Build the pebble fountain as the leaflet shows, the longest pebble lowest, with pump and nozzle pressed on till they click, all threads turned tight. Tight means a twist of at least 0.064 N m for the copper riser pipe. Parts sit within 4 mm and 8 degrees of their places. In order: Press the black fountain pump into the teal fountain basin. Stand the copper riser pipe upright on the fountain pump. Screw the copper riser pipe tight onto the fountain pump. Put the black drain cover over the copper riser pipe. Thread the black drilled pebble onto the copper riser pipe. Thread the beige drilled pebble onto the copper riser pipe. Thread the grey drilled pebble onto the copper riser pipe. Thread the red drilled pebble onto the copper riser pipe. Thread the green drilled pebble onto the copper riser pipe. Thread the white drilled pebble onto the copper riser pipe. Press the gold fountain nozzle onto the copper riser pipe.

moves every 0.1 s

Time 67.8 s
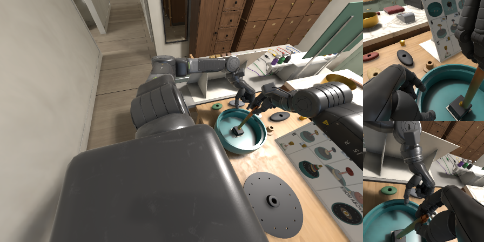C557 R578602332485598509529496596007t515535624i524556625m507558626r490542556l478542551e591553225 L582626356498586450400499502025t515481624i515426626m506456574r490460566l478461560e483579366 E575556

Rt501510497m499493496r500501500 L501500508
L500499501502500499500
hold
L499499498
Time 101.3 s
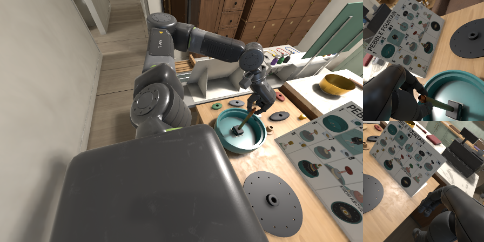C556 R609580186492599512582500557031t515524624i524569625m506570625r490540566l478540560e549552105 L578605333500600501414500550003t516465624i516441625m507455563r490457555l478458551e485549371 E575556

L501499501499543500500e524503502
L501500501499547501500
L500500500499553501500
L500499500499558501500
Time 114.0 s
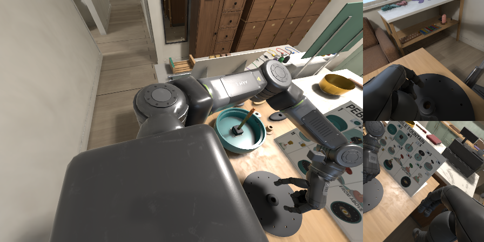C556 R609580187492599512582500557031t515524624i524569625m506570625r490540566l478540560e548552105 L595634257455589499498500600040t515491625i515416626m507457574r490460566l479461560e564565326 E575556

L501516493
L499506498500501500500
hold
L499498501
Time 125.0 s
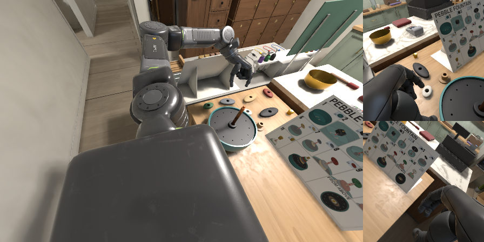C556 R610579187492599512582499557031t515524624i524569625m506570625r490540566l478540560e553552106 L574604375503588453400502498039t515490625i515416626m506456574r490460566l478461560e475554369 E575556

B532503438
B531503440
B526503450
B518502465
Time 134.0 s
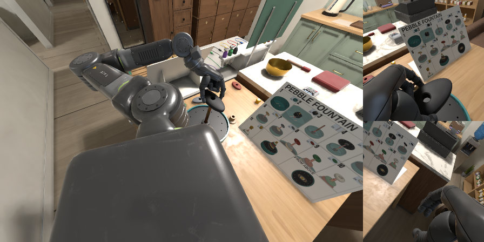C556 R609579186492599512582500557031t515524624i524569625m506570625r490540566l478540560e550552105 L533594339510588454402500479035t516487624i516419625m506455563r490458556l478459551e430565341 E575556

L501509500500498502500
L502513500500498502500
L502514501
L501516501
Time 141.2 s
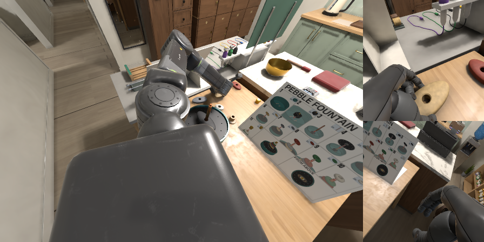C556 R609579186492599512582500557031t515524624i524569625m506570625r490540566l478540560e549552104 L568651409543588520542500409033t514487624i515421625m506456571r490459563l479460557e497562371 E575556

L497470494500506500500t502477496m500500497l501500498
L491459485500515500500m500500497r500500497l500500498
L485453476500524500500t503477496m500500497l500500498
L483453470500529500500
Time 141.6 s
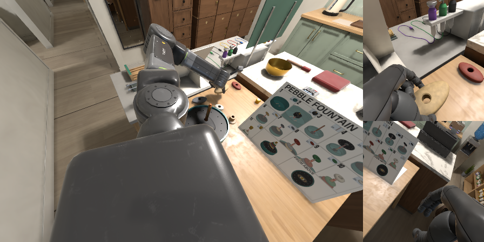C556 R609579186492599512582500557031t515524624i524569625m506570625r490540566l478540560e549552104 L565636404545589512525500403033t514486624i515421625m506456567r490460560l479460554e481557370 E575556

L482455467500531500500m500500497r500499497l500499498
L481457465500532499500e436498478
L481460463500531499500
L481462462500531500500m500499498r500499498l500499498
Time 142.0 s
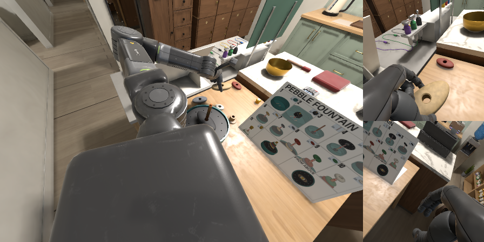C556 R609579186492599512582500557031t515524624i524569625m506570625r490540566l478540560e549552104 L557617387545588490477501403033t514486624i515421625m506456564r490459557l478459552e456555363 E575556

L481464461499531500500
L481466460499532500500
L481467458499532500500e467484475
L481468457500531499500
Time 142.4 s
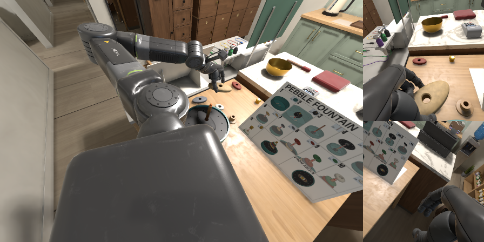C556 R609579186492599512582500557031t515524624i524569625m506570625r490540566l478540560e550552105 L548604370536589471438500422033t514486624i515421625m506455563r490458556l478458551e440549353 E575556

L480470456499532499500
L479473455499532500500e480499480
L480476454499532500500e484510484
L480481453499531500500e487517487
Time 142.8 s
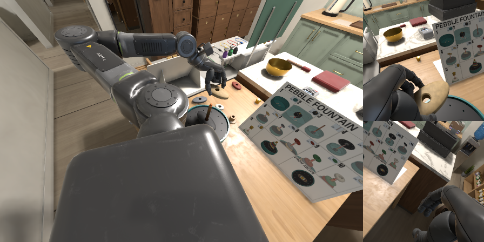C556 R609579186492599512582500557031t515524624i524569625m506570625r490540566l478540560e550552105 L538594351521589459410500455033t514486624i515421625m506455563r490458556l478458551e431548344 E575556

L482489458499528500500e492513491
L487499469498522500500e496509496
L493504481498514500500e499506499
L498502492e500504500
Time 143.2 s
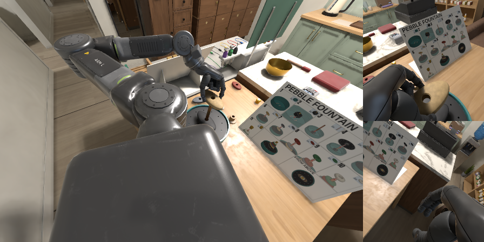C556 R609579187492599512582500557031t515524624i524569625m506570625r490540566l478540560e550552105 L533593339510588454402501481033t514486624i515421625m506455563r490458556l478458551e429552342 E575556

hold
L501499500
hold
L501500500
L502504500500499502500
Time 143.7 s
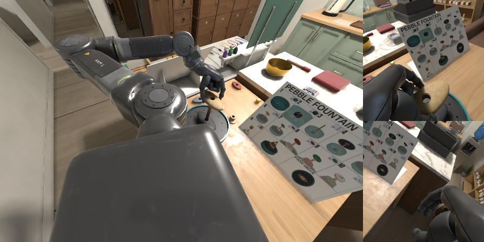C556 R609579186492599512582500557031t515524624i524569625m506570625r490540566l478540560e550552105 L533594339509588454402500481033t514486624i515421625m506455563r490458556l478458551e429553341 E575556

L503510500500497503500
L503514500
L502516500
L501519500
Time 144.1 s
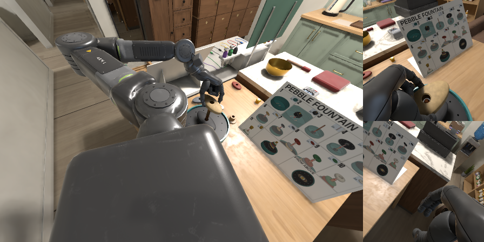C556 R609579186492599512582500557031t515524624i524569625m506570625r490540566l478540560e550552105 L533600339508588454402498478033t514486624i515421625m506455563r490458556l478458551e430551342 E575556

L501523500
L501533501
L501542501e506504507
L501544500e509506509
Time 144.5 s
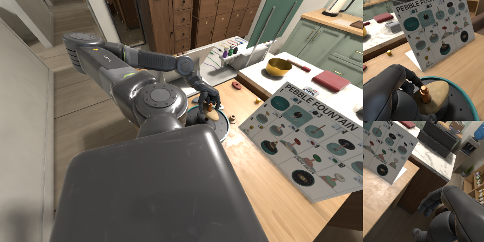C556 R609579186492599512582500557031t515524624i524569625m506570625r490540566l478540560e550552105 L533615339508588454402498478033t514486624i515421625m506455563r490458556l478458551e432552345 E575556

L501539500t504477496r500499500e509506509
L500527500e506504506
L500516500
L501506500
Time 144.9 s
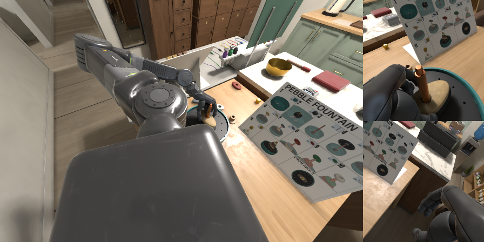C556 R609579186492599512582500557031t515524624i524569625m506570625r490540566l478540560e550552105 L533626339508588454402498478033t516487624i515421625m506455563r490457556l478458551e434554347 E575556

hold
hold
L501500500500500501500
hold
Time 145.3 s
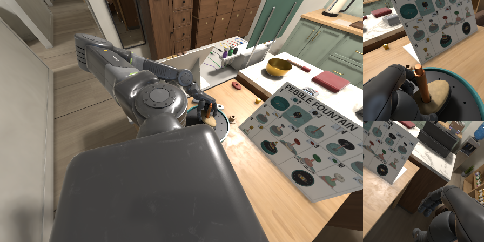C556 R609579186492599512582500557031t515524624i524569625m506570625r490540566l478540560e550552105 L533626339508588454402498478033t516487624i515421625m506455563r490457556l478458551e435554348 E575556

hold
Lt501488499i501511499
Lt500499500i500500501
Lt500501500i500499500
L501498500t500502500i500499500
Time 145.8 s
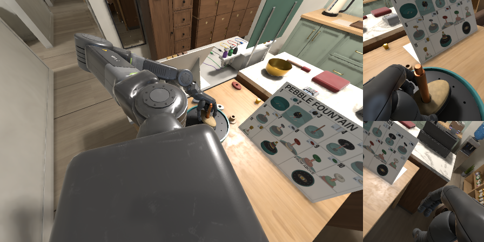C556 R609579186492599512582500557031t515524624i524569625m506570625r490540566l478540560e550552105 L533626339508588454402498478036t516488625i515419626m506455563r490457556l478458551e435554348 E575556

L501491502t500502500i500499500
L500483505500499500500t500502500i500498500
L499477513499497500500t500507500i500492500m500501504r500500503l500502503
L498476521499494500500t499509500i500490500m500501506r500501504l500501503
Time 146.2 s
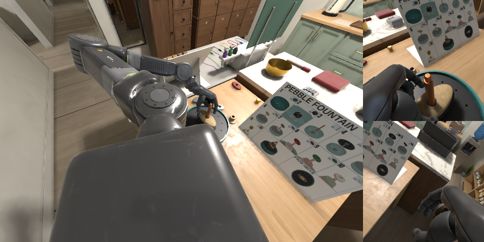C556 R609579186492599512582500557031t515524624i524569625m506570625r490540566l478540560e550552105 L533619343509588454403498476043t516493625i515414626m506456565r490457558l478459552e433553346 E575556

L498480534497486499500t499507500m500500506r500503505l501502506
L497486545496477498500m500500506r500502505l500500504e490502488
L497496551495472497500m500500506r500500504l500500503
L497506552496471497500r500499503l500500502
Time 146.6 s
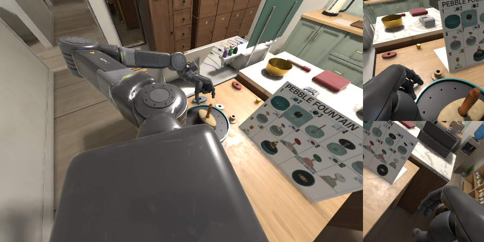C556 R609579186492599512582500557031t515524624i524569625m506570625r490540566l478540560e550552105 L532614358524586454413498451051t515498625i515408626m506456572r490460563l478460557e429553342 E575556

L497515549497472497500r500500502
L498521546497472496500r500500502
L499521536498477496500l501500501
L499519525499482497500r500500501
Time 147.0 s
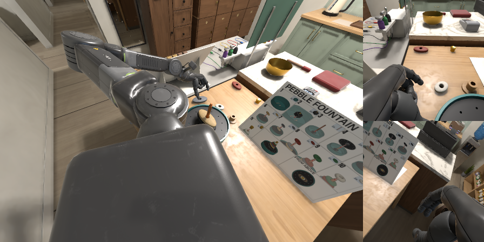C556 R609579186492599512582500557031t515524624i524569625m506570625r490540566l478540560e550552105 L531621378546581464439499421051t515498625i515408626m506456574r490459566l479460558e431551344 E575556

L499517520499486499500l500501501
L499515518499487499500l500501501
L501514515499488498500
L501515512500489498500
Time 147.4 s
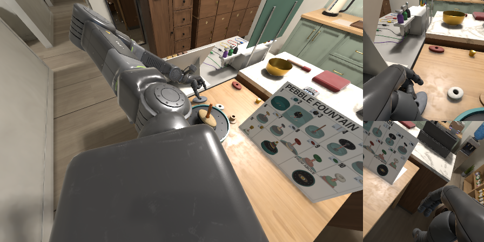C556 R609579186492599512582500557031t515524624i524569625m506570625r490540566l478540560e550552105 L531628385554579471454499411051t515498625i515408626m506456574r490459566l479461560e440541351 E575556

L500517512500489498500
L499516513500488498500
L499515512500489498500
L499516511500489499500
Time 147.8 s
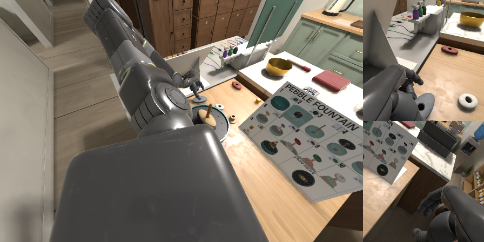C556 R609579186492599512582500557031t515524624i524569625m506570625r490540566l478540560e550552105 L531634391560578480468500405051t515498625i515408626m506456574r490459566l479461560e451536358 E575556

L499520510500488498500
L500519507500489498500
L501511503500493499500
hold
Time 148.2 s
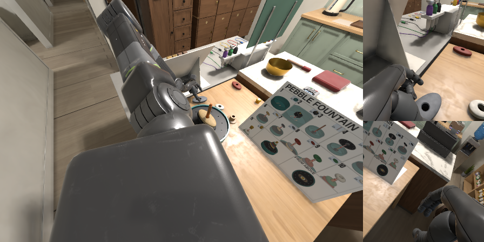C556 R609579186492599512582500557031t515524624i524569625m506570625r490540566l478540560e550552104 L530640393564576488481500402051t515498625i515408626m506456574r490459566l479461560e456540362 E575556

hold
hold
L501499500
hold
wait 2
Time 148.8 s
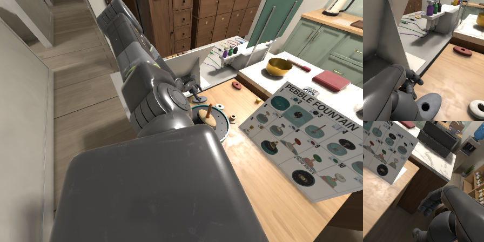C556 R609579186492599512582500557031t515524624i524569625m506570625r490540566l478540560e550552105 L530640393564576488481500402051t515498625i515408626m506456574r490459566l479461560e456540362 E575556

hold
L502507500500500501500
L502514500
L502519500
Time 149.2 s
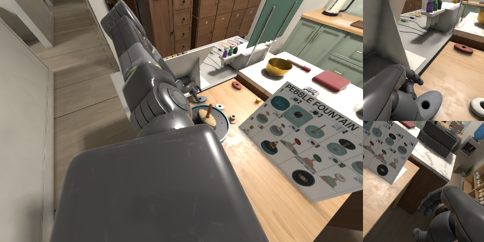C556 R609579186492599512582500557031t515524624i524569625m506570625r490540566l478540560e550552105 L531643393563577488480500402051t515498625i515408626m506456574r490459566l479461560e458542363 E575556

L501519500
L501516499
L501513499
L501507499
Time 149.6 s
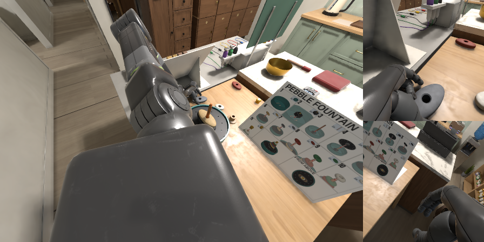C556 R609579186492599512582500557031t515524624i524569625m506570625r490540566l478540560e550552105 L531651393563577487480500402051t515498625i515408626m506456574r490459566l479461560e462546365 E575556

L500502500
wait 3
Lt500496500i500502500
hold
Lt500496500
Lt500496500i500502500
Lt500496500
Lt500496500i500502500
Lt500496500i500502500
hold
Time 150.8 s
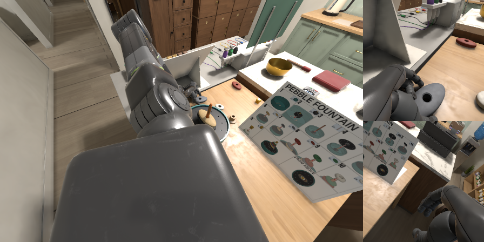C556 R609579186492599512582500557031t515524624i524569625m506570625r490540566l478540560e550552105 L531651393563577488481500402039t515489625i515413626m506456574r490459566l479461560e462547365 E575556

Lt500497500i500502500
Lt500497500i500502500
Lt500497500i500502500
Lt500497500i500502500
Lt500502500i500503500
L501500500
Li500503500
Li500503500
Li500504500
Li500505500
Li500501500
Lt501494500i501505499m500500499r500500499l500500499
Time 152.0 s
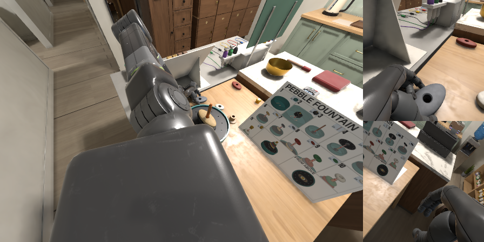C556 R609579186492599512582500557031t515524624i524569625m506570625r490540566l478540560e550552105 L531651393563577488481500402036t515489625i515421626m506456574r490459566l479461560e462547365 E575556

Lt501485499i501513498m500500497r500500497l500500498
Lt501478497i502521496l501500497
L502493499m500500497r500500497
L503483499t501477496i502523495m500500497r500500497l501499497
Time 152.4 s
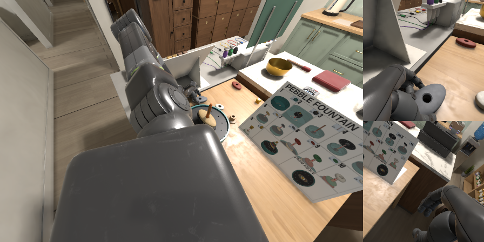C556 R609579186492599512582500557031t515524624i524569625m506570625r490540566l478540560e550552105 L531650393563577487481500402031t514486625i515422625m506456571r490459563l479461557e462546365 E575556

L507471497500504500500m500500497
L514460492500511500500m500500497r500500497l500500498e477480487
L521454487500516500500i503523495m500500497r500500497l500500498
L525451484500519500500
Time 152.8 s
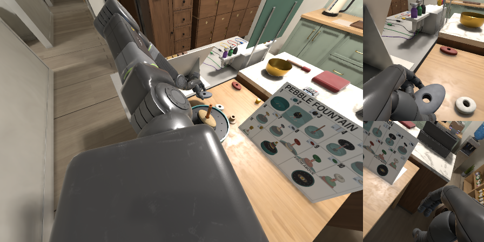C556 R609579186492599512582500557031t515524624i524569625m506570625r490540566l478540560e550552105 L537634389560577478465500406031t514485625i514423625m506456567r491459559l479460554e454540361 E575556

L524455482500520500500m500500497r499499497l500499498
L522458482500519500500
L519462482500518500500e470526484
L520460478500519499500m500499498r500499499l500499499e478527488
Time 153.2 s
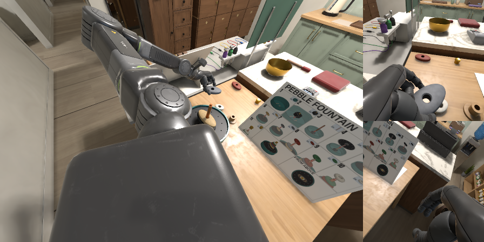C556 R609579186492599512582500557031t515524624i524569625m506570625r490540566l478540560e549552105 L545618381552577463442500419031t514485625i514423625m506456564r490459557l478459552e444542354 E575556

L520457473499520499500e487521493
L518455469500521500500
L514457465500522500500
L507461462499522500500
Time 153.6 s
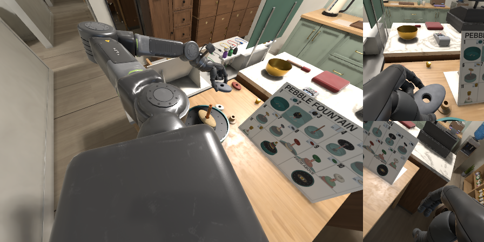C556 R609580186492599512582500557031t515524624i524569625m506570625r490540566l478540560e549552105 L550601368539577449420500440032t514485625i514423625m506455563r490458556l478459551e440549353 E575556

L499464460499521500500
L489470457499521500500
L480479456499521500500
L473490458499521500500e486514487
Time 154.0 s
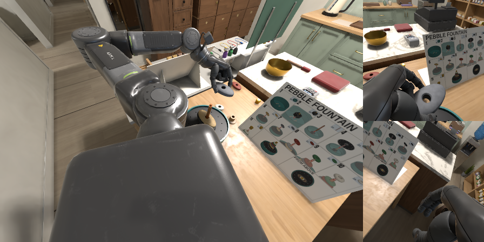C556 R609579186492599512582500557031t515524624i524569625m506570625r490540566l478540560e549552105 L544590350522577440406500465032t514485625i514423625m506455563r490458556l478459551e437551350 E575556

L469499462499521500500e483517485
L473508472499518500500e487512488
L481512483499513500500
L492511492499507500500
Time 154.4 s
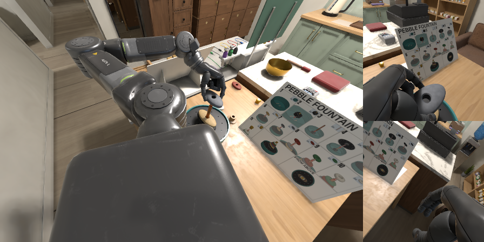C556 R609579186492599512582500557031t515524624i524569625m506570625r490540566l478540560e550552105 L533593340509577436401500487032t514485625i514423625m506455563r490458556l478459551e432555345 E575556

hold
L501500500
hold
hold
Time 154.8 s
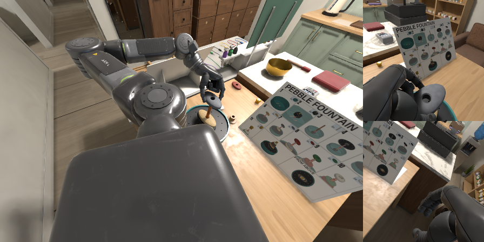C556 R609579186492599512582500557031t515524624i524569625m506570625r490540566l478540560e550552105 L533594340508576436401501488032t514485625i514423625m506455563r490458556l478459551e432555345 E575556

hold
L502504500500498502500
L502510500500496504500
L502513499
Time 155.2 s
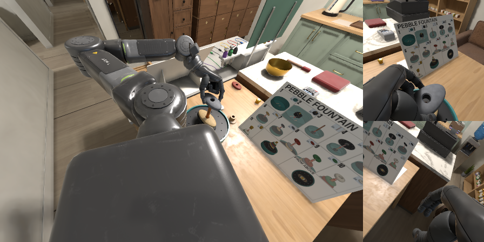C556 R609579186492599512582500557031t515524624i524569625m506570625r490540566l478540560e550552105 L533597339508577436401497484032t514485625i514423625m506455563r490458556l478459551e432554345 E575556

L501514499501498502500
L501515500
L501518500
L502527501
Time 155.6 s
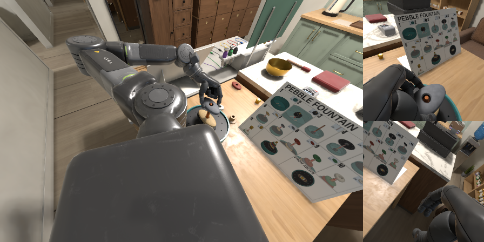C556 R609579186492599512582500557031t515524624i524569625m506570625r490540566l478540560e550552105 L533604339508577437401496484032t514485625i514423625m506455563r490458556l478459551e432554346 E575556

L501535501
L501537501
L501530500t504477496r500499499
L501521500
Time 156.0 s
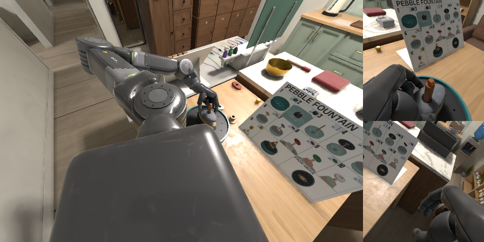C556 R609579186492599512582500557031t515524624i524569625m506570625r490540566l478540560e550552105 L533618339508577437401496484032t514485625i514423625m506455563r490458556l478459551e435556348 E575556

L501513499
L501506500
hold
L501499500500500500500
hold
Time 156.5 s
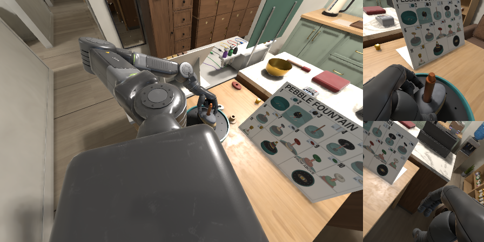C556 R609579186492599512582500557031t515524624i524569625m506570625r490540566l478540560e550552105 L533620339508577437401497483032t515486625i514423625m506455563r490457556l478459551e436557349 E575556

hold
Lt501488499i502512499
Lt499500500i500500501
Lt500501500i500499500
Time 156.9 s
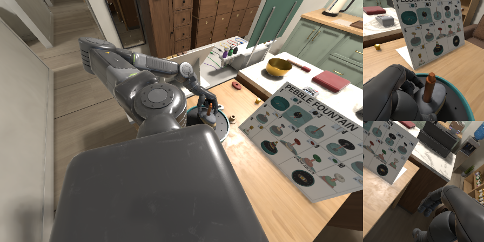C556 R609579186492599512582500557031t515524624i524569625m506570625r490540566l478540560e550552105 L533620339508577437401497483034t515487625i515421626m506455563r490457556l478459551e436557349 E575556

L501498501t500502500i499499500
L500491503t501502500i500499499
L500482508500499500500t501502500i500498500
L503477517500497500500t500507500i500492500m500501504r500501504l500501501e496502496
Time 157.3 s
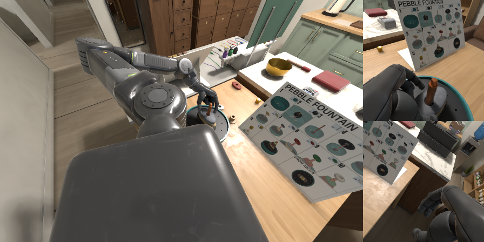C556 R609579186492599512582500557031t515524624i524569625m506570625r490540566l478540560e550552105 L533616342509577437402497483037t516489625i514419625m506455563r490457556l478459551e435556348 E575556

L508477527501493500500t500512500i501487500m500501506l501502505e500500500
L518482537501486500500t500516500i501483500m500500506r500502507l500501504e506496506
L527490544502481501500t500517499i501483499m500500506l500501503e512493512
L534496546503478501500i500488498m500500505r500500503l500500502
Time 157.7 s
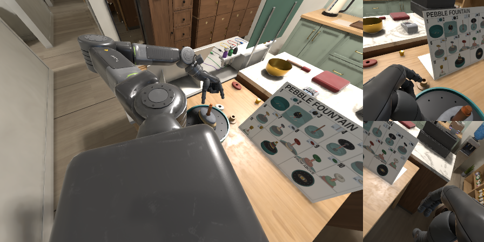C556 R609579186492599512582500557031t515524624i524569625m506570625r490540566l478540560e550552105 L541610358521579442407497463067t515508624i515398625m506456571r490460563l478460556e437555350 E575556

L537499546503476501500m500501504r500500502
L537502544503476501500r500500502l501500502
L537503544503476501500m500500501
L537505544503476501500m500500501r500500502l500500502
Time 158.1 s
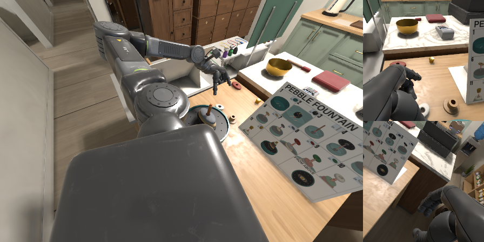C556 R609579186492599512582500557031t515524624i524569625m506570625r490540566l478540560e550552105 L556611376537581454425497434071t515511623i515395624m506457574r490459565l479461558e447550358 E575556

L538506544503476501500
L539508543503476502500
L539510543503476502500
L538512543503476502500l501501501
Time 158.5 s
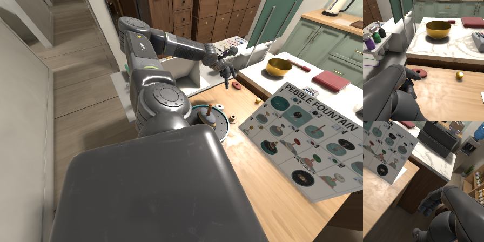C556 R609579186492599512582500557031t515524624i524569625m506570625r490540566l478540560e549552105 L572614394547583470450498414071t515511623i515395624m506457574r490459566l478460559e462550366 E575556

L538513543503475502500
L539514542503475503500
L538516541502476503500
L537520540502476503500e559517505
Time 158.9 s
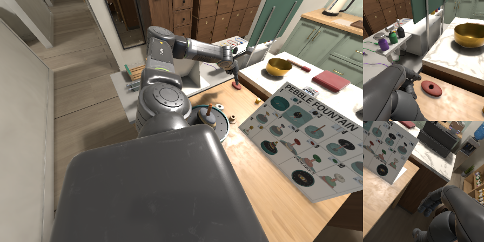C556 R609579186492599512582500557031t515524624i524569625m506570625r490540566l478540560e549552104 L587621412551585488481498402071t515511623i515395624m506457574r490459566l479461560e482558371 E575556

L536525539502475503500
L534530536502475503500
L529536530501477504500
L519535520501481503500
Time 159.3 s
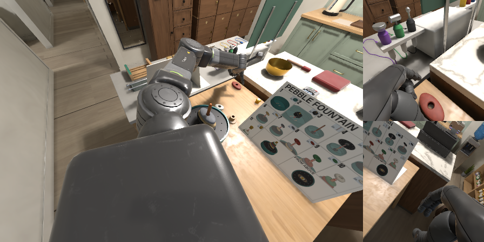C556 R609579186492599512582500557031t515524624i524569625m506570625r490540566l478540560e549552104 L599634427548588505513498401071t515511623i515395624m506457574r490459566l479461560e508566369 E575556

L510530510501485502500
L502518503501491502500
L500506500501496501500
hold
